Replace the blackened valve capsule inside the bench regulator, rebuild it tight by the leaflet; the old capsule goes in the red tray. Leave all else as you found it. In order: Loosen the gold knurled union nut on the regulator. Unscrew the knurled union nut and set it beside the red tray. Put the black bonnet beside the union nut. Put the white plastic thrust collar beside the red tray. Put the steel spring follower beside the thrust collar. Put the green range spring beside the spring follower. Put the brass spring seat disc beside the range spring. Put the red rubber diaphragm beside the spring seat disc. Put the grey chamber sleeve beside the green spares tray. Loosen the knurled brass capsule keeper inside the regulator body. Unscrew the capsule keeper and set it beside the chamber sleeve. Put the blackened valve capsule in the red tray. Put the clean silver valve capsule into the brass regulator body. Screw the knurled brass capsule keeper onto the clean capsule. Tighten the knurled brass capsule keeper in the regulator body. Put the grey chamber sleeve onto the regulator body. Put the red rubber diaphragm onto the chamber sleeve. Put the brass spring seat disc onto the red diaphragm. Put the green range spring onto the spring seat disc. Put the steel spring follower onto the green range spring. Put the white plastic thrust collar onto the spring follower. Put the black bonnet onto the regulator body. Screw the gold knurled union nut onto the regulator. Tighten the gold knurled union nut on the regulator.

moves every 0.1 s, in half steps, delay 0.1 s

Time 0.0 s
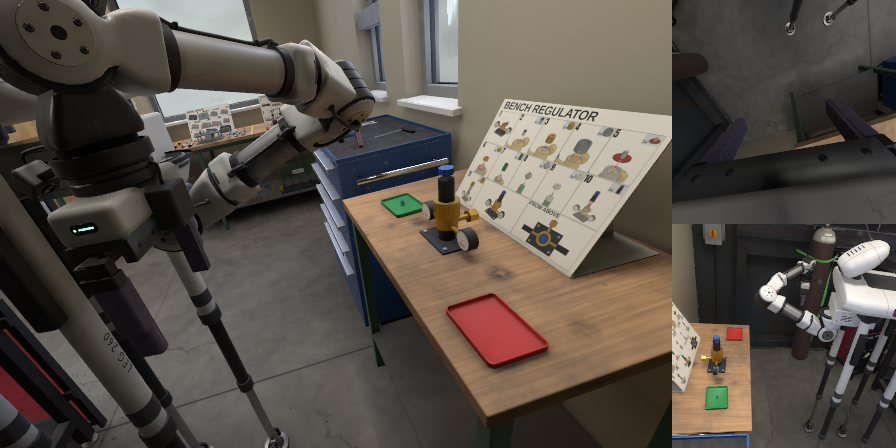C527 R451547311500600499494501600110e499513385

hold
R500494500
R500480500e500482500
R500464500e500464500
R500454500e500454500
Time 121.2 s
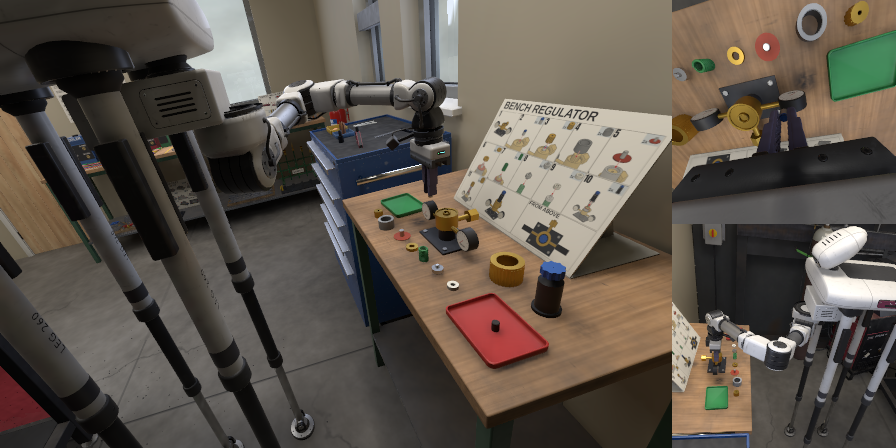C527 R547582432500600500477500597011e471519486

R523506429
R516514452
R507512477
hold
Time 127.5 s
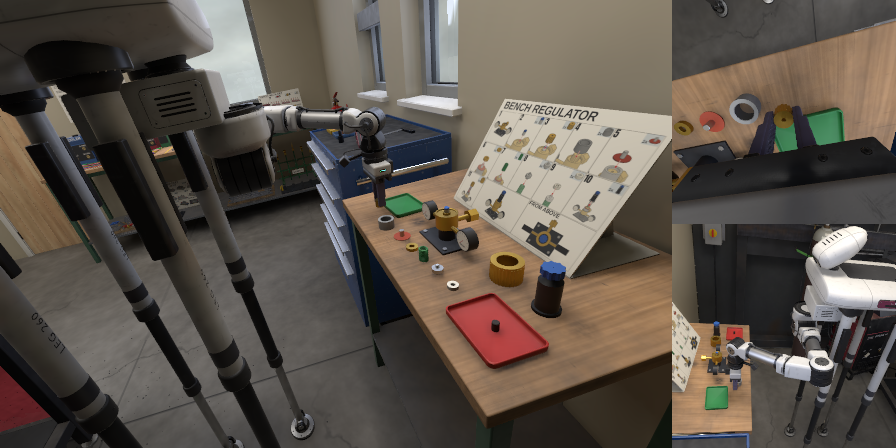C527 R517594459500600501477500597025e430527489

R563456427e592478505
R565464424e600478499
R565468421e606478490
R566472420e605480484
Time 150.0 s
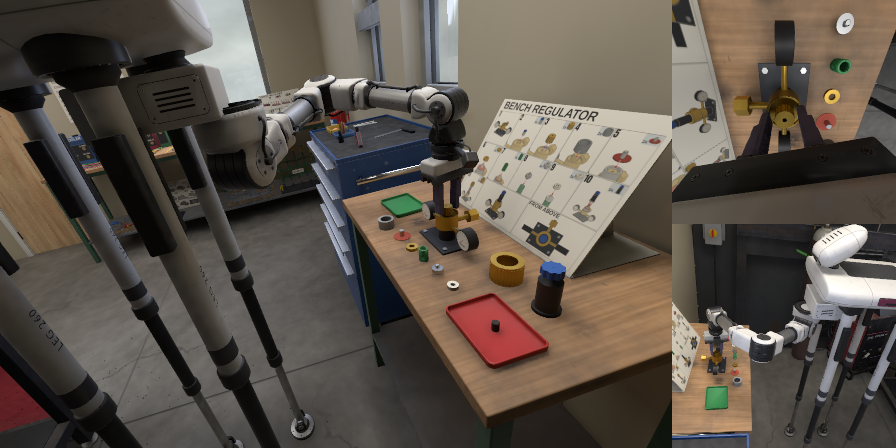C527 R551587418500600500410500456036e486518480

hold
hold
hold
hold
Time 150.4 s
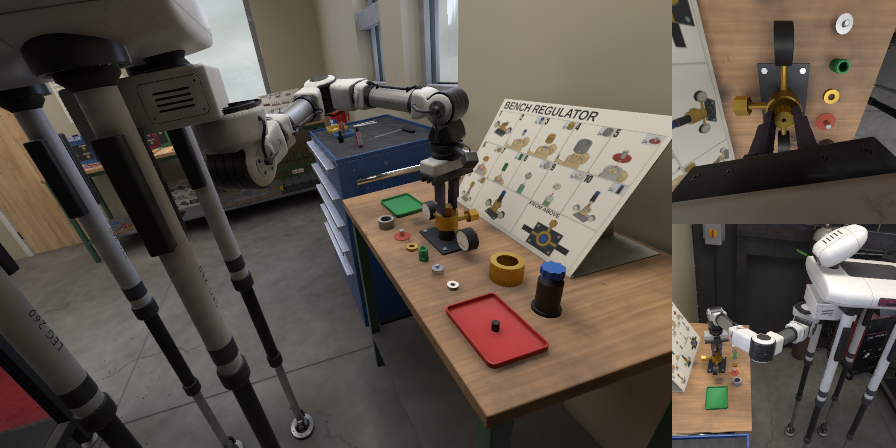C527 R551588417500600500410500456025e486518480

hold
R501500501500524500500e501498499
R501500501500564500500
R501500501500594500500e501514501
R501500501500604500500
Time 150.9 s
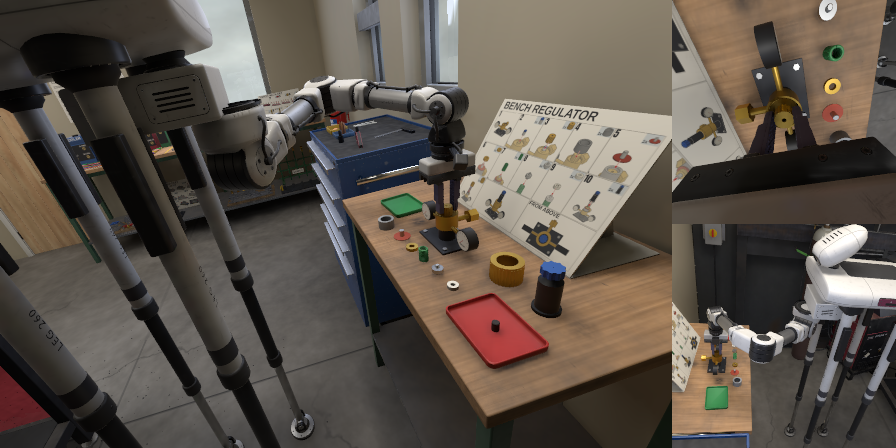C527 R551588417500600500403500476025e486519480

R501500501500606500500e500514503
R501500501499606501500
R503500500499604501500e500512503
R503500500500604500500
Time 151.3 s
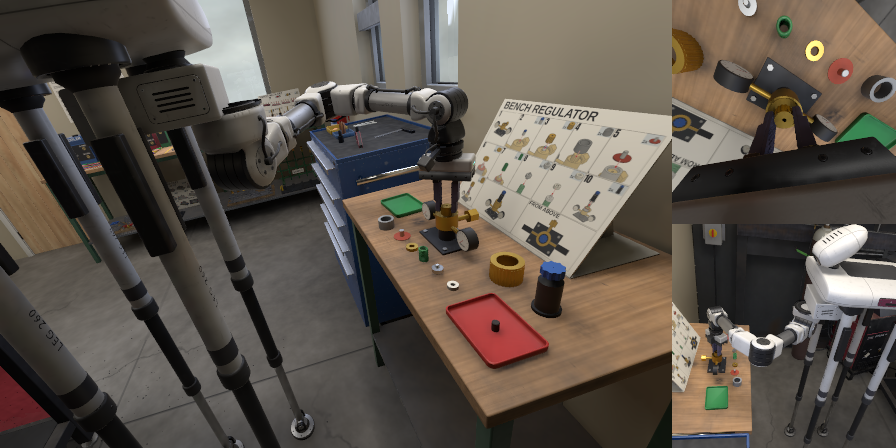C527 R551588417500600500420500560025e486522481

R503500500500606500500e501514501
R503500500500606500500
R503500500499606499500e499510501
R503500500499606501500
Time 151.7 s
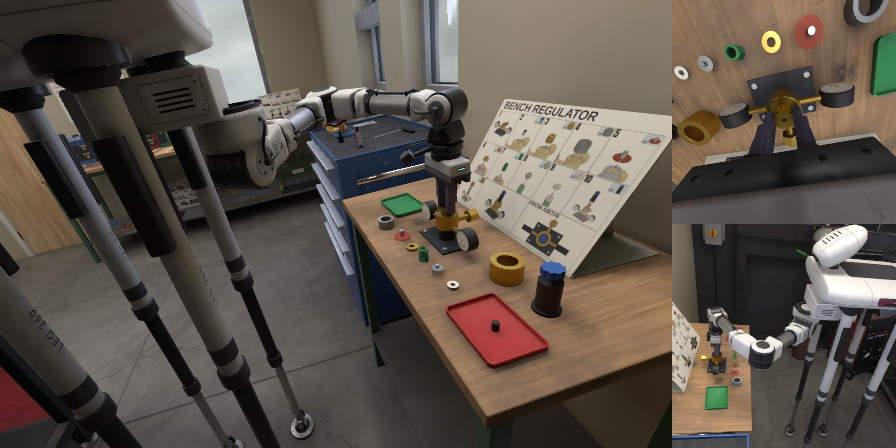C527 R550588418500600501485500599025e486525482

R503500500499606501500e503512500
R503500500499604499500
R504500498499604499500e497508503
R504500498497606500500
